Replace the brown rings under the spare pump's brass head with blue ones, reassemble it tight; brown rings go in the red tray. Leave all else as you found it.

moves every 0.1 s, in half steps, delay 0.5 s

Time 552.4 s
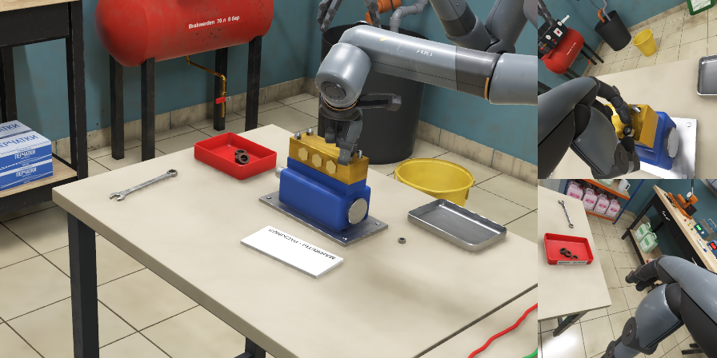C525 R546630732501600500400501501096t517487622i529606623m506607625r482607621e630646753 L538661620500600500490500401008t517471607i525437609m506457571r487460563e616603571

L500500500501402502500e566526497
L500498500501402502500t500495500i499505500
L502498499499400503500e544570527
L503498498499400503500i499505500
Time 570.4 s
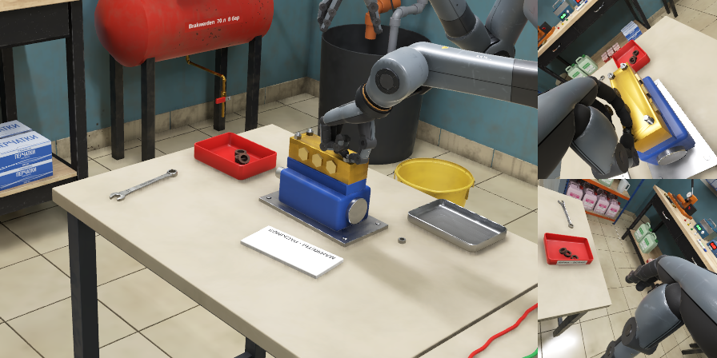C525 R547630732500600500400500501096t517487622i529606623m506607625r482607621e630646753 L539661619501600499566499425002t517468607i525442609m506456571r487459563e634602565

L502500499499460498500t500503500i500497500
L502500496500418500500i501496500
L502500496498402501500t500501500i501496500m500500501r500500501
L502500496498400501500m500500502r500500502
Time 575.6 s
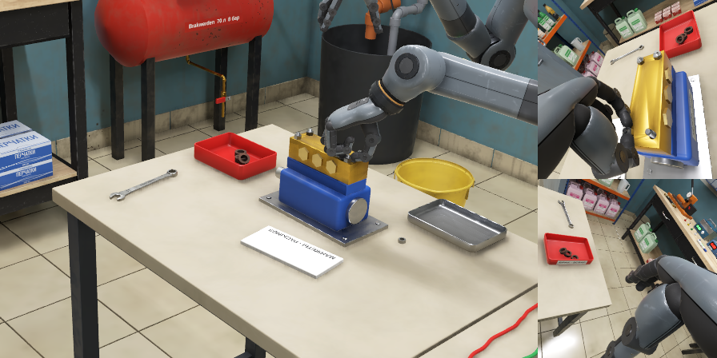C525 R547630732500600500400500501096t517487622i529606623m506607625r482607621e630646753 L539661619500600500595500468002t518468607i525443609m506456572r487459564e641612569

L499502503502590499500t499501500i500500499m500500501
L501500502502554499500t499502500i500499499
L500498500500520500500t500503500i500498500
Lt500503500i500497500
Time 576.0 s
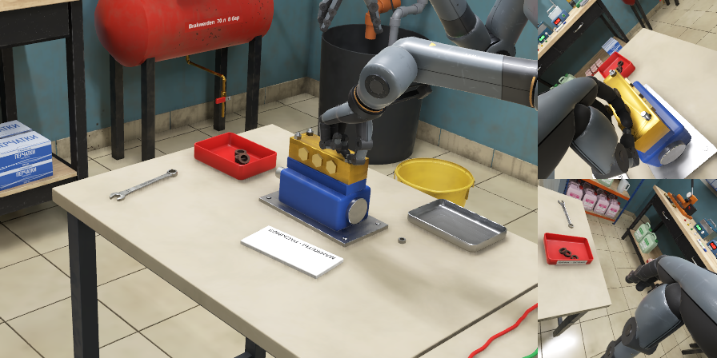C525 R547630732500600500400500501096t517487622i529606623m506607625r482607621e630646753 L539661620501600499549499413002t518468607i525443609m506456570r487459562e630603566

Lt500503500i500496500
Lt500501500i500496500m500500502r500500502
Lt500500501m500500503r500500503
Lm500500503r500500504
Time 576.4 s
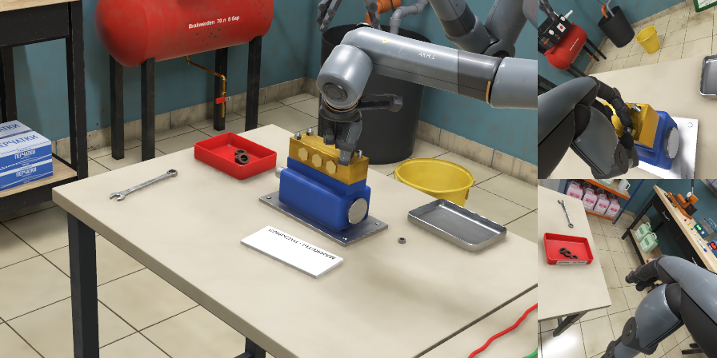C525 R546630732501600500400501501096t517487622i529606623m506607625r482607621e630646753 L538662620500600500492500400003t517468607i525442608m506456570r487459562e617605572

Lm500500502
L502500499500470500500
L501500497500428500500m500500501
L501500497500406500500
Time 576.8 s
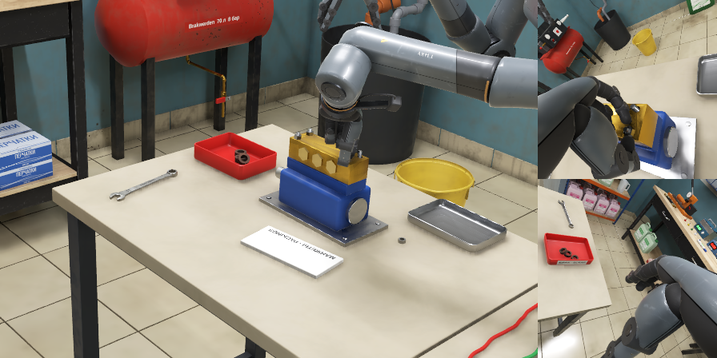C525 R547630732500600500400500501096t517487622i529606623m506607625r482607621e630646753 L539661620500600500490500401007t517471607i525439608m506456571r487459562e617605572

L502500496500398500500
L502500496500400500500
L502500499499406503500e556504492
L501500502499406503500t500496500i499505500
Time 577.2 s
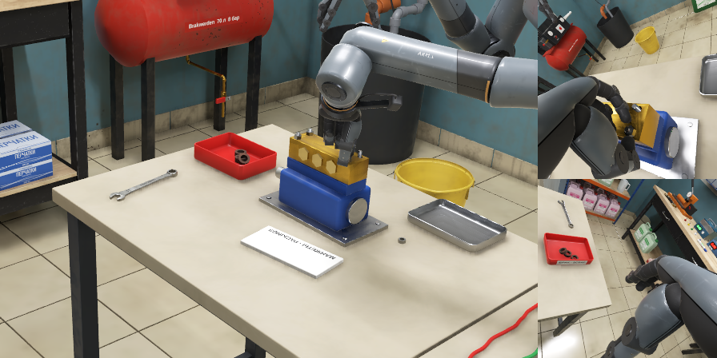C525 R546630732501600500400501501096t517487622i529606623m506607625r482607621e630646753 L538661620500600500498500400008t517471608i525437609m506456574r487459566e619605571

L501498502501404502500
L502498499500400500500t500496500
L503500498498398501500t500502500i499505500
L502500499497418502500
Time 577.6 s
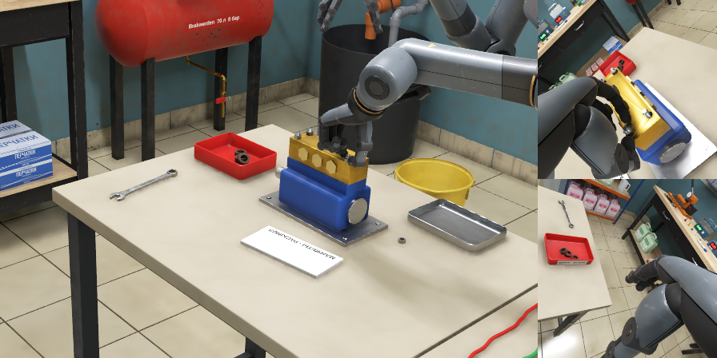C525 R547630732501600500400501501096t517487622i529606623m506607625r482607621e630646753 L539661619501600500565499424008t517471608i525437609m506456575r487459566e633601565

L500500500498458501500t501499499i500502499
L500502500500512500500t501496498i500502498m500500499r500500499
L500502500500562500500t501494498i500503498m500500498r500500498
L498502501500592500500m500500497
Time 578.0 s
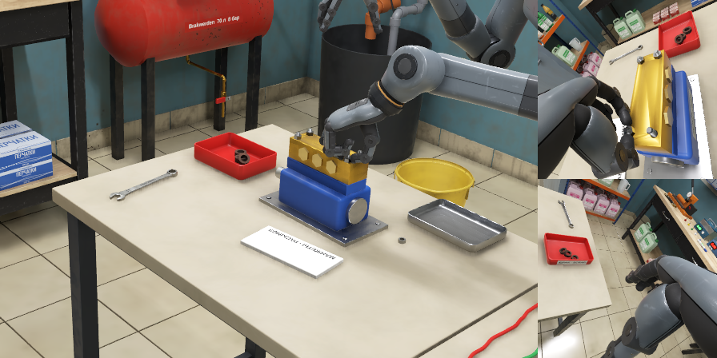C525 R547630732501600500400501501096t517487622i529606623m506607625r482607621e630646753 L539661619501600501599499485003t517468608i525441609m506456575r487459566e641613569

L498502501500602500500r500500498
L497502502500602500500i500506497m500500498e467414461
L496502500500596500500t500495499r500500498
L495502499502594499500m500500499
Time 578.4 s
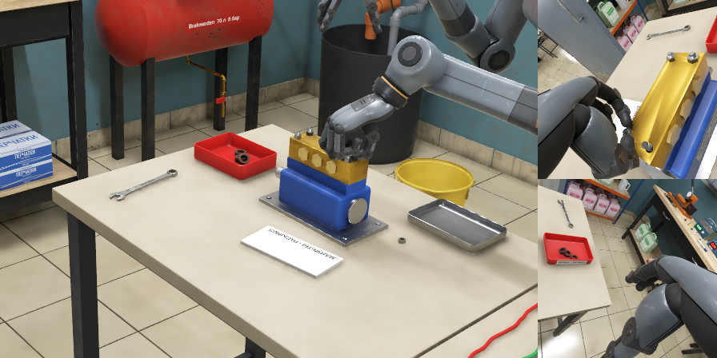C525 R546630732501600500400501501096t517487622i529606623m506607625r482607621e630646753 L539661619500600501599500516002t517469607i525444608m506456574r487459566e641620575

L497502499502596499500
L499502503503600501500t500497499i500504498
L500502504503602501500t500499500i500502500r500500501
L502502503502590499500t500501500i500500499
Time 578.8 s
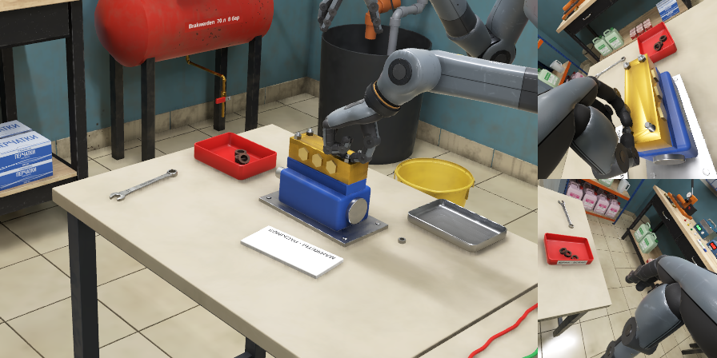C525 R547630732500600500400500501096t517487622i529606623m506607625r482607621e630646753 L539661619501600500585499448001t518468606i525443609m506456571r487459564e638603565

L501502502502552499500t500502500i500499500
Lt500503500i500498500
Lt500503500i500497500
Li500497500
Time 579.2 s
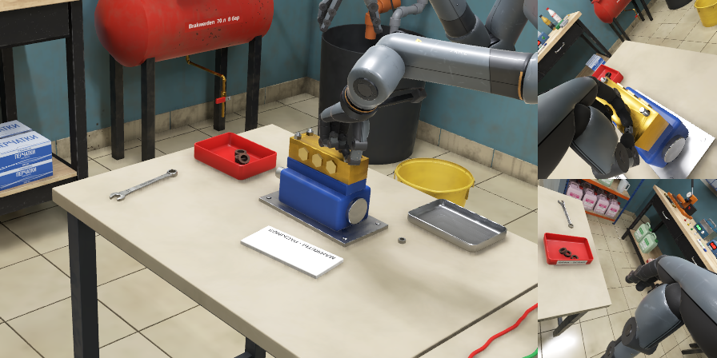C525 R547630732500600500400500501096t517487622i529606623m506607625r482607621e630646753 L538661619500600499531499405002t518468607i525442609m506456571r487459562e625600567

Lt500501500i501496500m500500502r500500501
Lm500500503r500500502
L498500501500488500500t499500501m500500503r500500503
L499498498499454498500i500499500m500500502
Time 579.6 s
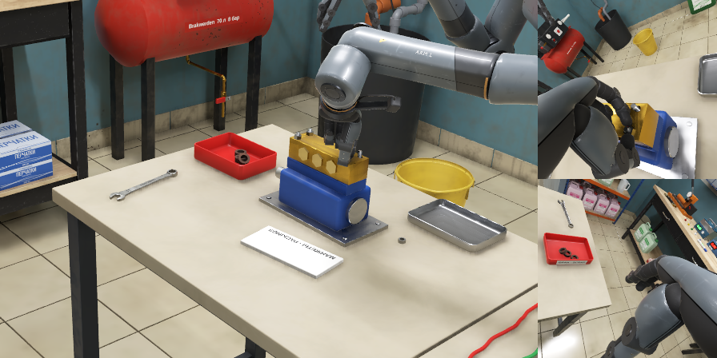C525 R546630732501600500400501501096t517487622i529606623m506607625r482607621e630646753 L538662620500600500490500400003t518469607i525442609m506456571r487459563e616603571

L502498496499426498500
L502500496500416500500m500500501
L502500496498414501500
L501500497498414501500
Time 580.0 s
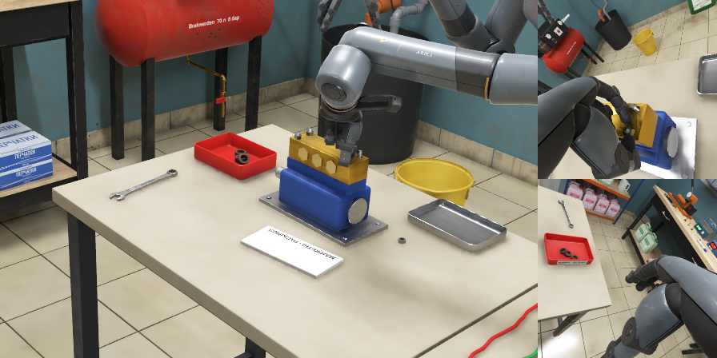C525 R546630732501600500400501501096t517487622i529606623m506607625r482607621e630646753 L538661620500600500490500400008t518471607i525437609m506456572r487459564e616603571

L500500500501414502500e550500491
L501500502501416502500
L502498499499428503500t500496500i499504500
L500498500499460503500t500495500i499505500
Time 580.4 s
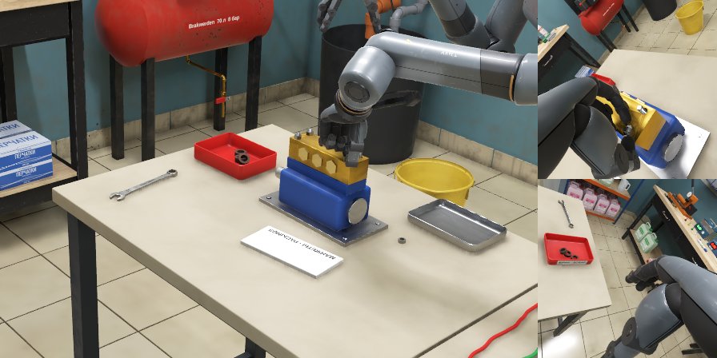C525 R546630732501600500400501501096t517487622i529606623m506607625r482607621e630646753 L538661619501600500536499407008t517471608i525436609m506456574r487459566e626600566

L500500500
Lt501500500i499505500
L498500501500500500500t500503500i499505500
Li499505500
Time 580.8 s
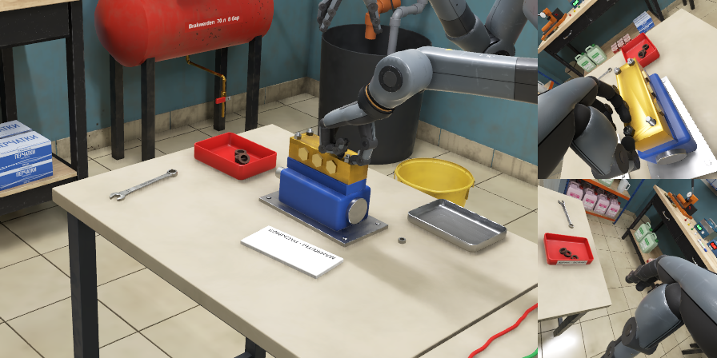C525 R546630732501600500400501501096t517487622i529606623m506607625r482607621e630646753 L539661619501600500584499446008t517471608i525436609m506456575r487459566e637600564

L500502500t501496498i500503498
L502502499i500503497m500500498r500500498
Lt501493498i500505497m500500497r500500497
Lt501493498i500506497
